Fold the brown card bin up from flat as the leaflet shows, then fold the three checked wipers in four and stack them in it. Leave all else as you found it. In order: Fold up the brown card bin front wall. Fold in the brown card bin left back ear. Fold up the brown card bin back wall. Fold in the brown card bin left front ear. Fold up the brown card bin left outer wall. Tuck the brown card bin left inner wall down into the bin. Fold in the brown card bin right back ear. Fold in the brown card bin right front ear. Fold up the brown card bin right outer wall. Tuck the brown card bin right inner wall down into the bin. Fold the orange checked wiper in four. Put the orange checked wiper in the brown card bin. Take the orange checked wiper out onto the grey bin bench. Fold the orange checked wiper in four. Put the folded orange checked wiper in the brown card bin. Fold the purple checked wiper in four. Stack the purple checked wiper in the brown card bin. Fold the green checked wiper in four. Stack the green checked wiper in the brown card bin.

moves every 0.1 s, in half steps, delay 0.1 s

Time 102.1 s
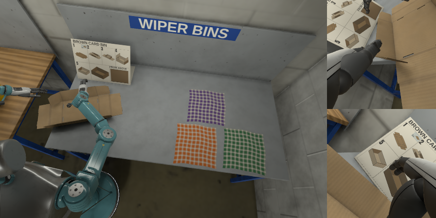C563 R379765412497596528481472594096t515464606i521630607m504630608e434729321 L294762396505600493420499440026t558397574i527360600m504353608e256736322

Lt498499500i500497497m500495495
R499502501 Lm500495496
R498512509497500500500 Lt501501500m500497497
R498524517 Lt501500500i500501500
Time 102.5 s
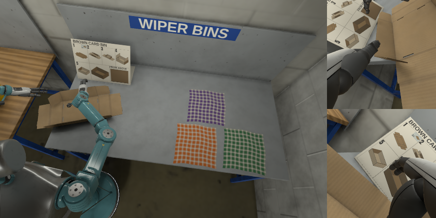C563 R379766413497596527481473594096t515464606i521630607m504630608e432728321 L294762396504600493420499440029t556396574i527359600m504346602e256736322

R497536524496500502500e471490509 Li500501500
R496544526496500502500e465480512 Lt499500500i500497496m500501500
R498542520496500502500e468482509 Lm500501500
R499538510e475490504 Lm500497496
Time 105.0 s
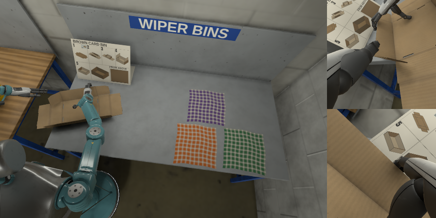C563 R378786417496597522481477595096t515463605i521630607m504630608e420727322 L294762396505600493420499440026t555396574i526359601m504352608e256736322

hold
R500508500504500501500t500502502i500499501m500499501
R503508497507500501500t500505504i500497503m500498501
R503506494509500502500t500511507i499493505m500495502
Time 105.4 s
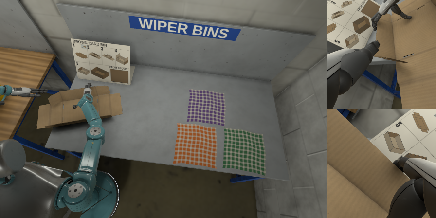C563 R378785417495597523480476595096t515464606i521629608m504629609e422727322 L294762396505600493420499440027t555396574i526359601m504350607e256736322

R504506493509500502500t501519512i499487507m500492503
R504506493510500501500
R503510494510500501500t501512508i500494503m500497501 Li500501500
R503512494509500502500t501506504i500499501m500501500 Li500497496
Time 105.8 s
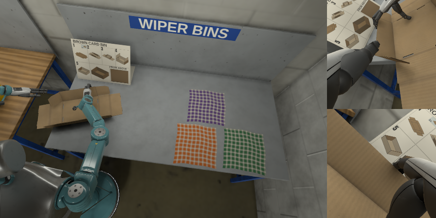C563 R378784416494596528480472594096t514470611i521621612m504622612e427728322 L294762396505600493420500440026t555396574i526360601m504350606e256736322

R504514496509500502500t501502502i500502500m500503500
R505514494510500501500t501500501i500502500m500503500
R504512493510500501500
R504514493510502501500t501501501
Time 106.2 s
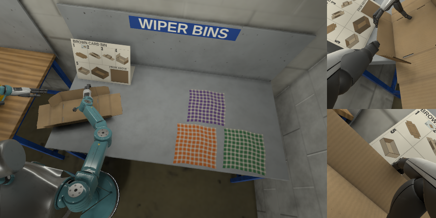C563 R378783415493595531480468593096t514471612i521624611m504625612e430730321 L294762396505600493420499440027t555396574i526359601m504350606e256736322

R505514491510502501500i500498501m500499501
R505516491511500502500 Li500501500
R505516491511500502500 Li501497496
R504518493t501500501
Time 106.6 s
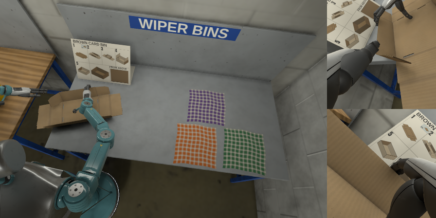C563 R378782413493593535481464591096t514472613i521624612m504624612e433732319 L294762396505600493420500440026t555396574i526361603m504350606e256736322

Rt501501501i500498501
Rt501502502m500499501
R504518498t501503502i500497502m500498501 Li500497496
Rt501504503i500496502 Li500501500
R504518498t502505503i500495503m500498501 Li500497496
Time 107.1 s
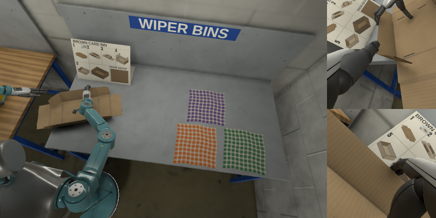C563 R378782413493593535481464591096t514473613i520623612m504623613e434732319 L294762396505600493420499440026t555396574i527360601m504350606e256736322

Rt502506504m500498501
R506518500t502508504i500495503m500498501
Rt502509505i500494504m500498501
Rt502510505i500493504m500497501 Li500501500
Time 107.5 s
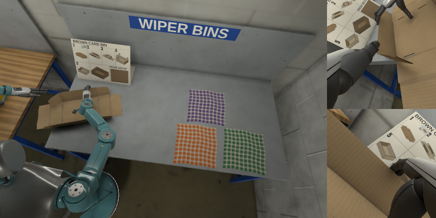C563 R379781412493593535481464591096t514474614i521621613m504621614e434732319 L294762396505600493420500440027t555396574i526359600m504350606e256736322

Rt502512506i500491505m500496502 Li500497496
R503518500509500502500t502514507
R504514496511500502500t502515507i500490505m500497502
R505514494513502504500t502516507i500490504
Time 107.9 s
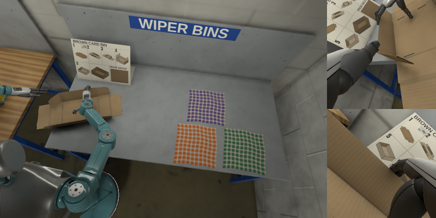C563 R379781412492592537481462590096t514475616i521619615m504617616e435733318 L294762396505600493420500440027t555396574i526359601m504350606e256736322

R507516495513502504500t502517506i500490504m500498501 Li500501500
R506516497513500504500t502517506i500490504m500497501 Li501497496
R506518497513500504500t502518506i500490504m500497501
R507518495511500502500t502518506i500490504m500496502
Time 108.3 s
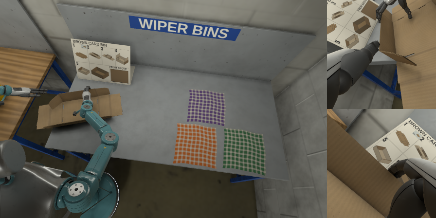C563 R379779411491590542482457588096t513482618i521613618m504614618e438735317 L294762396505600493420500440026t555396574i526360601m504350606e256736322

R507518495511500502500t502518505i500490504m500496502
R506518497511502502500t502517504i500490504m500496502
R506516497510502501500t501515503i500489504m500496502 Li500501500
R505516494510500501500t501513502i499487504m500496502
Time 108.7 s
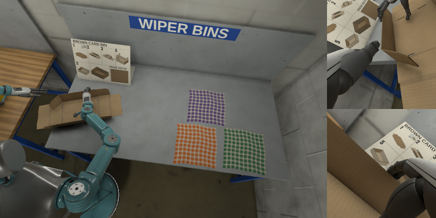C563 R379779410490588547482452586094t516500623i521610619m504609620e439738315 L294762396505600493420499440027t555396574i527360601m504350606e256736322

R504514493507500501500t500511501i499486505m500495502
R504514493504500501500t500510501i499485505m500495502 L500500500i500495494
R503514494504500501500t500510501i500484506m500492503
Rt500474497i501505501m500505502
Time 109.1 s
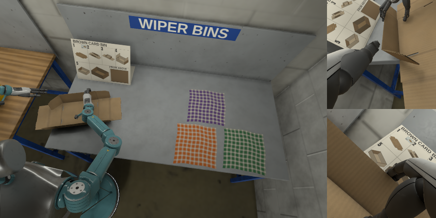C563 R380780409489585552483447583074t516513625i520602623m505603623e440741312 L294762396505600493420499440026t555396574i526360602m504350606e256736322

R500498500t500471496i501510499m500508501
R500500503t500465493i501512496m500509499
R501510501t500468489i500504498
R501514499499500499500t499472489i500500499 Li500501500
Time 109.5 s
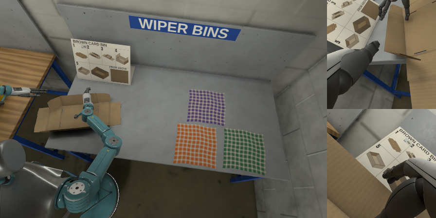C563 R379778410489585552483447583096t516491623i521609623m504611623e440740313 L294762396505600493420499440027t555396574i526359601m504350606e256736322

Rt500475489i500502499 Li501497496
Ri500503498
Rt501485491
Rt500489493
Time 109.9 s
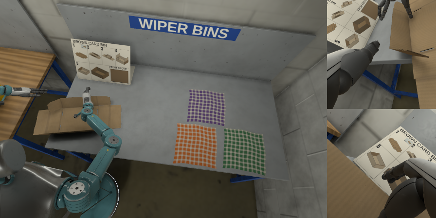C563 R379778410489586550482448584096t516475617i521607624m504611623e440739314 L294762396505600493420499440027t555396574i527359601m504350606e256736322

Rt499492495 Li500497496
Rt499496497 Li500501500
R503516497t499497498 Li500497496
Rt499498498
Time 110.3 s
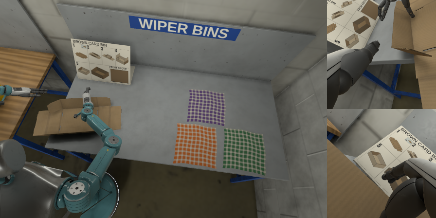C563 R379778409489586550482449584096t515472615i521607624m504611623e440739314 L294762396505600493420500440026t555396574i526361602m504350606e256736322

Rt500499498
Rt499500499
Rt499500499 Li500501500m500501500
Rt500502500 Li500497496m500497496
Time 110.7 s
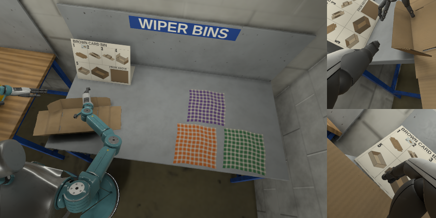C563 R379778409489586550482449584096t514473614i521607624m504611623e440739314 L294762396505600493420500440026t555396574i526360601m504350607e256736322

Rt498505500
Rt505505501
Rt506506502
Rt507503501 Li500501500
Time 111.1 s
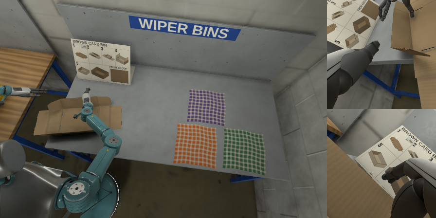C563 R380778409490586549482450585096t513478616i521607624m504611623e441739314 L294762396505600493420500440027t555396575i526359600m504350607e256736322

Rt504501500 Li501497496
Rt503500500
Rt504498500
Rt504498500
Rt502497500 Li500497496
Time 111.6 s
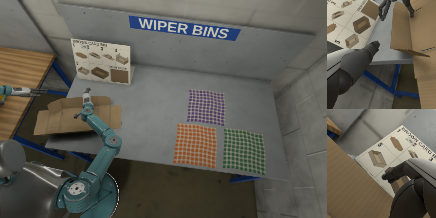C563 R380778409490586549482449584096t515479616i521607624m504611623e441739314 L294762396505600493420500440027t555396574i527359600m504350606e256736322

Rt502495500i500502499m500498501 Li500501500
R503516500499500501500t501501502
R504520498492502500500t501505504i500501500m500497502 Li500497496
R503520497490502499500t501506504i500501500m500499500
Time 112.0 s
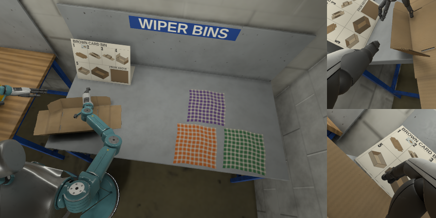C563 R379778409490588547482452586096t515479618i521605624m504609624e441738315 L294762396505600493420499440025t555396574i526362603m504350606e256736322

R501518496489500498500t500502500i500497501m500498500
R503518497489500498500t501506501i500493502m500495501
R504516498489500498500i500492502
R503514497491500498500t500505502i500494502m500495502
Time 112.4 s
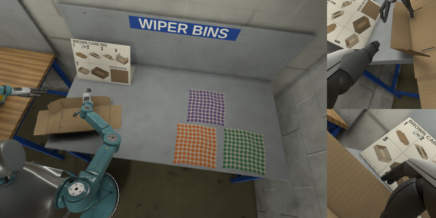C563 R380780408491592537481462590096t515485620i521599626m504606625e440734317 L294762396505600493420499440027t555396574i526360601m504350606e256736322

R503514497491500498500t500502501i500498500m500498501
R503514497491500498500t500503501i500499499m500498500
R503514497490500496500t500501500
R501514496489500498500t500502501i500498500m500498500
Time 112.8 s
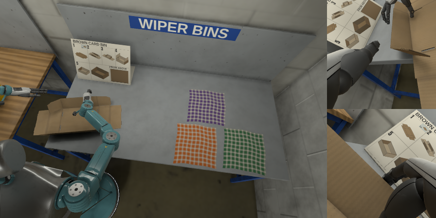C563 R380781407493595530480469593092t516490622i521594627m505602626e439732318 L294762396505600493420499440027t555396574i526359601m504350606e256736322

R501514496490500499500t499500501i500499500
R501512496491500498500t500501501i500498500m500498500
R503512494494500497500t500498500 Li500501500
R503512494496500499500t500506503i500492499m500491500 Li500497496
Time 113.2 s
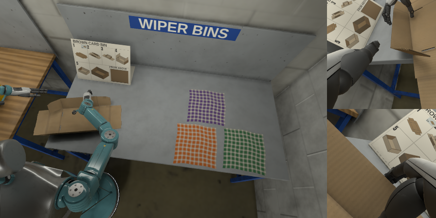C563 R380782406494597522480477595086t515495624i521592627m505600626e438730319 L294762396504600493420499440027t555396574i526359601m504350606e256736322

R504512493496500499500t500504502
R502512491494500497500t500505502i500493499m500492500
R502512491494500497500t500501500
R501512493t500502500i500497500m500497500
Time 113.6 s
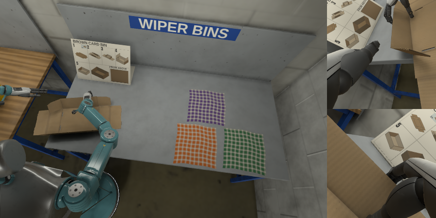C563 R380783405495598518480481596070t515502627i521584626m505592626e437729320 L294762396505600493420499440027t555396574i526359601m504350606e256736322

R503512494499500499500t500499500
R504512493t500502500i500497500m500497500 Li500501500
R504512493t500499499 Li501497496
R502514491499500499500t500501499i500497500
